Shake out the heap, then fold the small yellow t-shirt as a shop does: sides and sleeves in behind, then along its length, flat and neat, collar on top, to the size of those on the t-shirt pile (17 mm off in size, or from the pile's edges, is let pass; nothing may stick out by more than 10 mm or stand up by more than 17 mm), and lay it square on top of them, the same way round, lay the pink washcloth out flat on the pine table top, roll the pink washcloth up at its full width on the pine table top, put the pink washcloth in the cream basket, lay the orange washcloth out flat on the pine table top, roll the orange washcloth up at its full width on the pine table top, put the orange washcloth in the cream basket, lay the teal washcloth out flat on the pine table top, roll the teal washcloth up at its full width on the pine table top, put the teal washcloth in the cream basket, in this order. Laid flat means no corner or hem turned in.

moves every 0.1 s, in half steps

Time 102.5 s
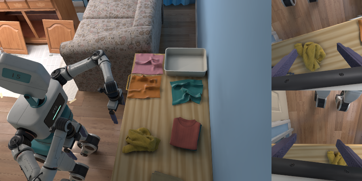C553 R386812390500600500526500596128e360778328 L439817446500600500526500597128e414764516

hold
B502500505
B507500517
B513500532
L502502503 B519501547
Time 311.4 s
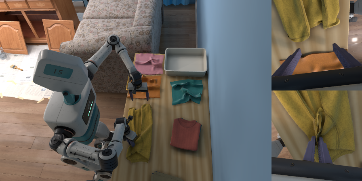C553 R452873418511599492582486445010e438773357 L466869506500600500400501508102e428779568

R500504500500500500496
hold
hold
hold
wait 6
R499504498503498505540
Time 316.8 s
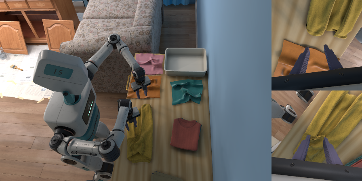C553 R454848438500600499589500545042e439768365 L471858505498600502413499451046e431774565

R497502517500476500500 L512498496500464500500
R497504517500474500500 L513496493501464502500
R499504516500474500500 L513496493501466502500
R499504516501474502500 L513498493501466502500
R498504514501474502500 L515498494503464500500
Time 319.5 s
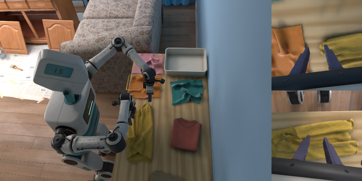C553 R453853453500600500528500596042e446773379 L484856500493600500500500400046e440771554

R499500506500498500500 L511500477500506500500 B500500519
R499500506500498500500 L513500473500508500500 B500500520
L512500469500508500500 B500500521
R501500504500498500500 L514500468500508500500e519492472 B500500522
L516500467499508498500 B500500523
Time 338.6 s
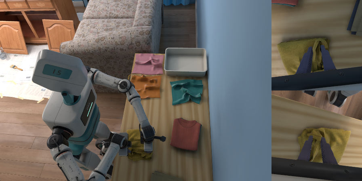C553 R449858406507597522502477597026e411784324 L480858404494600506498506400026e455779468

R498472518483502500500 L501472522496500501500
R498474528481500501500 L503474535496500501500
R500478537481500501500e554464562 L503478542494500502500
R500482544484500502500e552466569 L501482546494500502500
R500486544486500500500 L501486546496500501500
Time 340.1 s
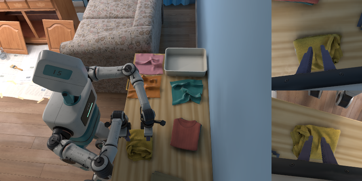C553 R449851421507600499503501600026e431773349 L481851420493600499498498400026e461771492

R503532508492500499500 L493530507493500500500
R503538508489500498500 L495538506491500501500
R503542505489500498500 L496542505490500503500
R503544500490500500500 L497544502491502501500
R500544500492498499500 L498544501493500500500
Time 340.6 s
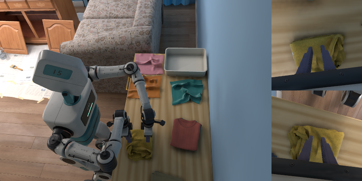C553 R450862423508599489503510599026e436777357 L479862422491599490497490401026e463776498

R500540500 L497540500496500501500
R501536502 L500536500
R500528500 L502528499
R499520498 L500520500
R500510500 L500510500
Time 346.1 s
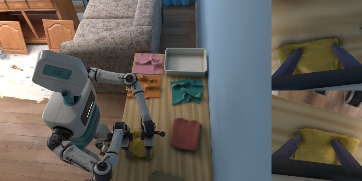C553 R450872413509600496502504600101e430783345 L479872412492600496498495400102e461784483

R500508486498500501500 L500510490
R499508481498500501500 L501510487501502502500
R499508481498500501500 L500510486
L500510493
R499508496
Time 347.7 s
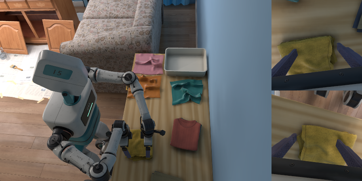C553 R450861411508600497502503600128e427778342 L479861410492600497498497400128e460779481

R500460527501500502500 L504458529502500499500
R500464534502500503500 L507466534
R498470536 L506472535503500500500
R498478531 L505478531
R499486523 L502484523502500499500
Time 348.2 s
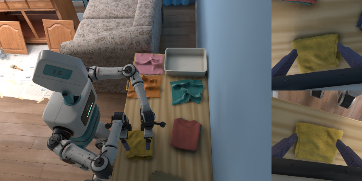C553 R449853420506600498502502600128e431774348 L481853419493600498498498400128e461773490

R499494513 L501492512
hold
L500502500
hold
R501500502501500502460 L500500503
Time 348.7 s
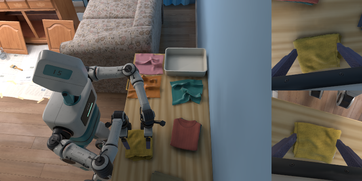C553 R449852421506600498502502600128e431773349 L481852420493600498498498400128e461772491

R503498500500500500460 L501498512
R503496500500500497460e497488500 L503494522500502497500
R504494502499500496500 L508488536500504493500
R505492504497500495460 L510484545500504490500
R507494507498500494460 L513482552500502490500
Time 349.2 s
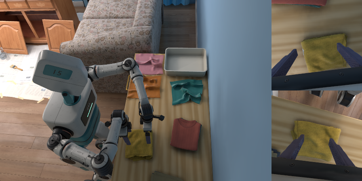C553 R450851421509600497502503600069e431771350 L482850429499600499495498400128e461768499

R510494510498500494463 L513482560500504490500
R509496513498500494500 L514480561501504487500
R510496515498500494500 L513480560501504487500
R512498516498500494500 L515482558500504490500e485476555
R513500518498498494500 L516482557500504490500e484478553
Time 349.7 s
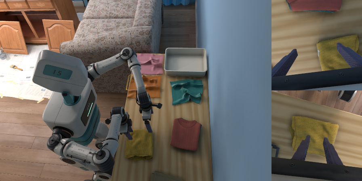C553 R453850425515599495502505600043e433770355 L486844445510599498491499400128e459762516

R514502520496498491500 L516480557501504487500
R517502524493498487500 L519482558501504484500
R520506532491498487500 L525482556500504486500
R523512540491498487500 L530482555500504486500
R527516545490498485500 L533482553501504484500
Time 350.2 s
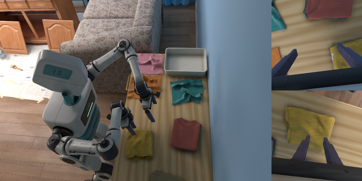C553 R459852434526596488501512599043e437769367 L493839461524597497487500401128e453759531

R528518546490498485500 L536482550501504484500
R528522546490498485500 L540482550498502484500
R526524543490498485500 L542482551498502484500
R520526532491498487500 L542480551501504484500
R518526522492498486500 L539480551500504483500
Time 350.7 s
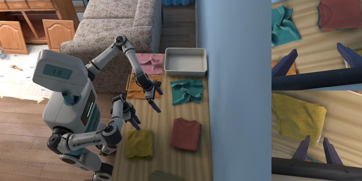C553 R466858444538590479502522598043e440771387 L504834475538592495484501401128e447761544

R511530509495498489500 L538482549499504481500e470504544
R506534501 L539480551499504478500
R504538495 L537480545501504477500
R503538493 L531484540500504480500
R500532493 L525486531501504484500
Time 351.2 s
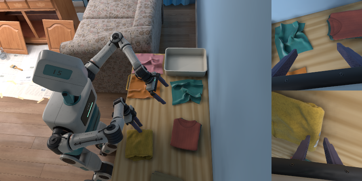C553 R467868444541588478502524597043e441776391 L514829487555583492480504402128e439764555

R500522493 L519488523500502490500
R499512496 L511494512501500494500
L502498503500500497500
hold
L500500500
hold
R500502500
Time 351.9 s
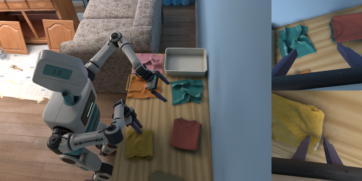C553 R467870443541588478502523597043e441778391 L516828489558581492480505402128e437765558

R500506497497500500500
R499508498
R500508500
hold
hold
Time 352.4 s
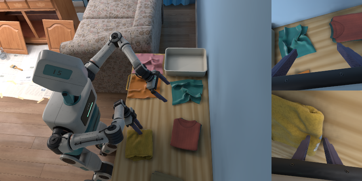C553 R467872443542588477502525597043e441779392 L516828489558581492480505402128e437765558

hold
hold
R500502500
R502502499
R502504499
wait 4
R502504499499500498491
hold
hold
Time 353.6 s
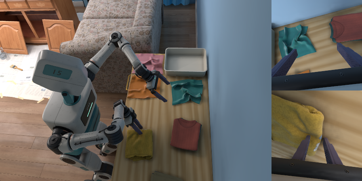C553 R467872443542588477502524597042e441779392 L516828489558581492480505402128e437765558

hold
R500504497498500501491
R502502499
R500500500500500500491
R502502499
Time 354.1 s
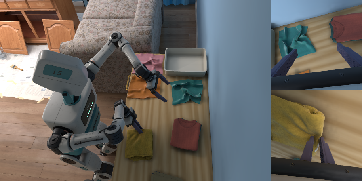C553 R467872443542588477502525597019e441779392 L516828489558581492480505402128e437765558

R502504499500500500491
hold
R500502500500500500496
R502504499
R502504499500500500497
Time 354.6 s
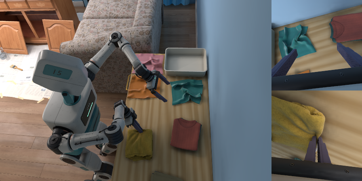C553 R468873443542588477502525597005e441779392 L516828489558581492480505402128e437765558

hold
R502504499
hold
hold
R502506499
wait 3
R500504500
hold
R502504499
hold
hold
R500494500
R502486499503500500500
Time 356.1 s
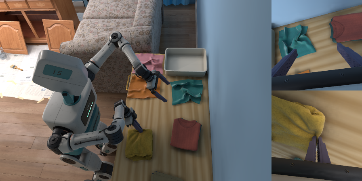C553 R468872443542588477502525597005e441779392 L516828489558581492480505402128e437765558

R500474497
R500460497
R500452500
R502450499
R501448494
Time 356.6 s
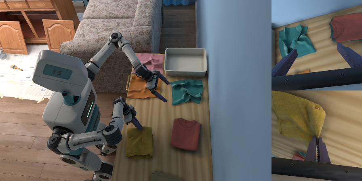C553 R468860442542588478502524597005e440773388 L516828489558581492480505402128e437765558

R500448493503500500500
R499450488506500501500
R498452484507500500500
R500452483509500499500
R500452483510502500500
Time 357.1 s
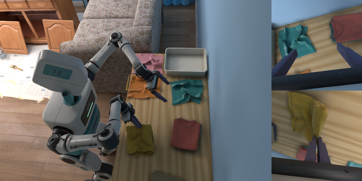C553 R468847438542589484502517599005e438765379 L516828489558581492480505402128e437765558

R500452480510502500500
R499454478510500500500
R498456477510500500500
R500456476512500499500
R501456474513500501500
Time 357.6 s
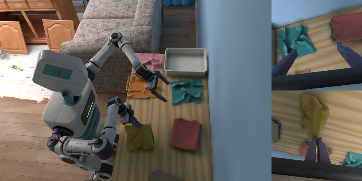C553 R468834432542590494502506600005e433760364 L516828489558581492480505402128e437765558

R500458473513500501500
R500456476514500500500
R499452481517500500500
R500450486517500500500
R501452487517500500500
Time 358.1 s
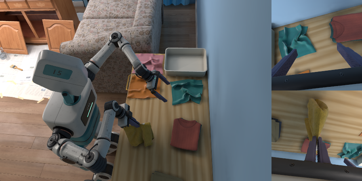C553 R467821426543590507502491600005e426758349 L516828489558581492480505402128e437765558

R501454492517502500500
R501458494516502501500
R500468497513500501500
R500478497509500499500
R499488498504500499500
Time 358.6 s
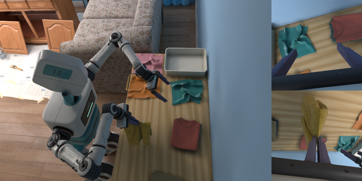C553 R467812425543589518502479598005e421759341 L516828489558581492480505402128e437765558

hold
hold
hold
hold
hold
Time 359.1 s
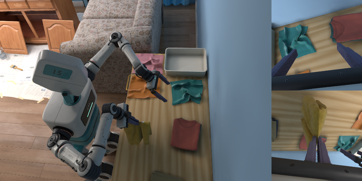C553 R467812425543589518502479598005e421759340 L516828489558581492480505402128e437765558

hold
hold
hold
hold
hold
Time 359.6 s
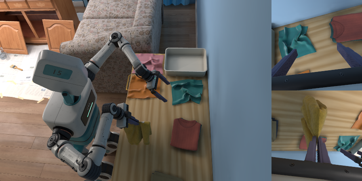C553 R467812425543589518502479598005e421759340 L516828489558581492480505402128e437765558

hold
hold
hold
B502500503
B509500516
B518501534
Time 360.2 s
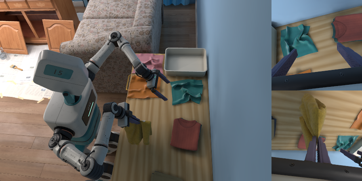C553 R470812428542589519499479598005e424759341 L516827493558581494483505402128e437765559

R504502502 L502504503 B526501548
B529501553
R501500502 B526501548
B518501534
R497498500 B508500514
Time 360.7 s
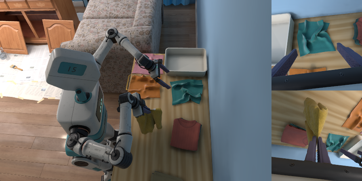C553 R485812445538589525484479596005e455759352 L520828517558581504499505400128e430765569

R498498497 L498496497
L499496496
hold
hold
hold
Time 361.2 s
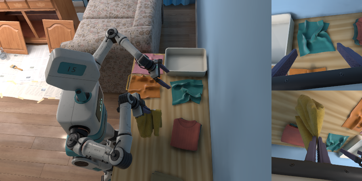C553 R485812444538589526484479596005e455759352 L520828516558581504499505400128e430765569

hold
hold
hold
hold
R510498503500502500500 L498500501498502501500
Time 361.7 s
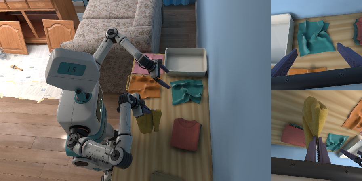C553 R485812444538589526484479596005e455759352 L520828516558581503498505400128e430765569

R521496505503504500500 L497500502497502500500
R531494510503504500500 L495500503494504499500
R540490511504506499500 L494498502493506500500
R548490515506508498500 L494498502493506500500
R552490517506510498500 L494500502493508500500
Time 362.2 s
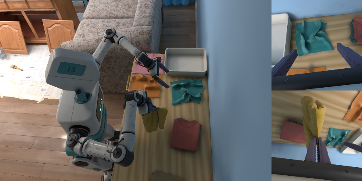C553 R496810447540588526490476596005e457760355 L518827517558581496494500400128e426767572

R554490518506510501500 L493500500491508501500
R554490518506510501500 L494500502490508500500
R554492518506510498500 L496500501490508500500
R554494518506510498500 L494502499491508501500
R554494518506510498500 L496500498493506500500
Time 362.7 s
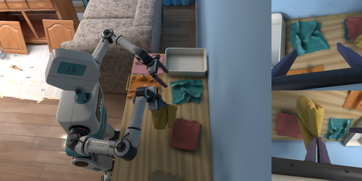C553 R511808452542587527499471596005e460761362 L517828517557581485486491401128e421771575

R554496518506510498500 L499500498493506500500
R553498519506510498500 L500500497493506500500
R553498519506510498500 L500500497494504499500
R553498519506510498500 L500502497494504499500
R554498518506510498500 L501502494494504499500
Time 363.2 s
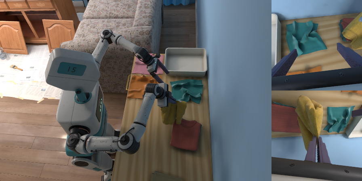C553 R525807457544585527508466594005e463763371 L517828516557579477482485403128e419773577

R556500519506508498500 L501502494496502501500
R554500520506508498500 L501502492496504501500
R552500522506510498500 L501504492496504501500
R552500522505510497500 L503506493494504499500
R554502520505510497500 L504506492494504499500
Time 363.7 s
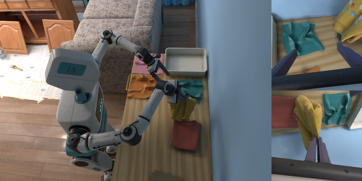C553 R540808462547584527515462591005e465765383 L517829514556578472478481404128e419774577

R554502520506510498500 L505504489496502501500
R548502520506508498500 L505504489496502501500
R543500519505508497500 L503504490
R533500516503506498500 L503504493497502500500
R525502511502504499500 L503502493497502500500
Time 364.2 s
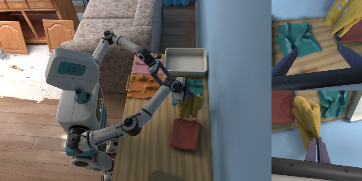C553 R552809467550583527521458588005e465768397 L518830512555577468477478405128e420774576

R513500505502502499500
R504500502502502499500
hold
hold
hold
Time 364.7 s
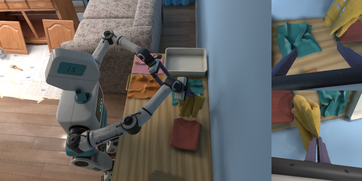C553 R553809468550582527522458588005e465769399 L519830511555577468477477406128e420775576

hold
L500500500
hold
hold
hold
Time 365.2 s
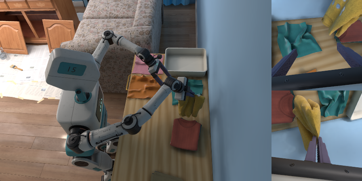C553 R553809468550582527522458588005e465769399 L519830511555577468477477406128e420775576

hold
hold
hold
hold
hold
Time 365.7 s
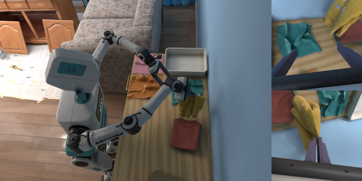C553 R553809468550582527522458588005e465769399 L519830511555577468477477406128e420775576

hold
hold
hold
hold
hold
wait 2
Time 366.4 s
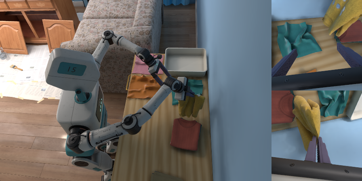C553 R553809468550582527522458588005e465769399 L519830511555577468477477406128e420775576

R499498506
R502500513
R502502520
R504506527
R505508528
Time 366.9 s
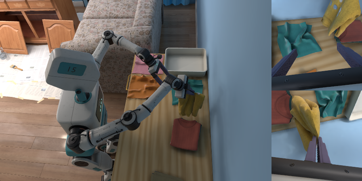C553 R554810472550582527522458588005e464769406 L519830511555577468477477405128e420775576

R504514527
R502524516502502499500
R501532504503502498500
R499534496504500499500
R497532490507500500500
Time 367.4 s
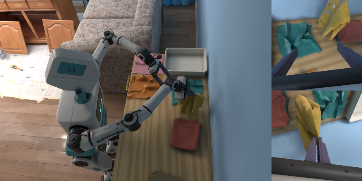C553 R554817475551581529522455587005e464773406 L519830511555577468477477406128e420775576

R496528483507500500500
R494524477
R491518474504500499500
R492516471504500499500
R492516469504500499500
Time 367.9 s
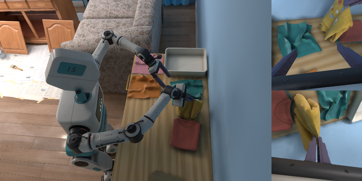C553 R552823468552579532522451585005e467776391 L519830511555577468476477406128e420775576

R491516470506500501500
R492518471506500501500
R495518472504498499500
R493520473504498499500
R493520473504500499500
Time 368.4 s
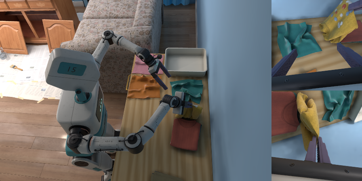C553 R550828460552577536521447582005e468779378 L519830511555577468477477406128e420775576

R494520475506500498500
R494520475507500500500e496504463
R495520472506500501500e494504465
R495518472504500499500e493514463
R493522473506500498500e494516465
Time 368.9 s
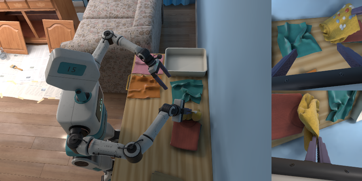C553 R548833453553575540520443580005e466781367 L519830511555577468477477406128e420775576

R494522475506500498500e492514464
R494520475506500498500e490514465
R493520473504500499500e491516467 Le502498499
R493520473504500499500
R494520475507500500500
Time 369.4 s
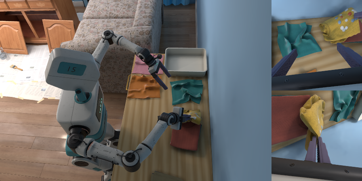C553 R546839445554572544519439577005e463785358 L519830511555577468477477406128e420774576

R495522476
R497516478504500499500
R496512483
R498508487502500499500
R499504496502500499500
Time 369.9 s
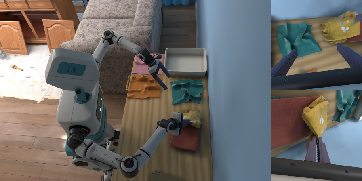C553 R545843441555570546519436575005e461789352 L519830511555577468477477406128e420774576

hold
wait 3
R499500498
R498504497
R498508494503500500500
R499512491504500499500
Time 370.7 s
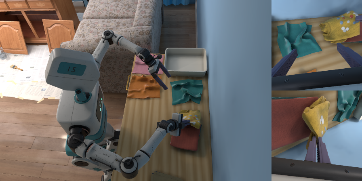C553 R545844440555569546519436574005e460790351 L519830511555577468477477406128e420774576

R498514487
R496518483503500498500
R496518481504500499500
R495518479504500499500
R495518479504500499500
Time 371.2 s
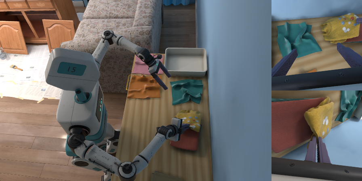C553 R544848435556567549518433572005e458793346 L519830511555577468477477406128e420774576

R493518480504500499500
R495516479504500499500
R494514477504500499500
R495514476506500498500
R494514477506500498500
